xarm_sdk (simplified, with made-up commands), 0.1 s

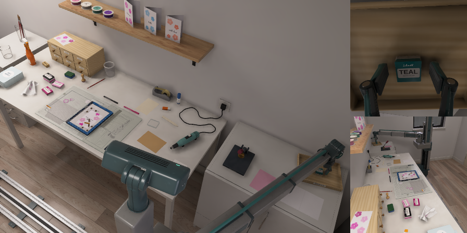R 980 -375 823, 0 0 -100, 29 -96 0, 69. Base. Camera -397 -142 2303, 60 35 -72, 55 -83 6
arm.set_servo_cartesian([980.4, -375.0, 823.1, 179.9, -0.2, 17.0])
arm.set_gripper_position(615)
base.move(0.0, 0.0, 0.0)

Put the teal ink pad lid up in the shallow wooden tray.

arm.set_servo_cartesian([980.4, -375.0, 838.7, 179.9, -0.3, 16.9])
arm.set_gripper_position(841)
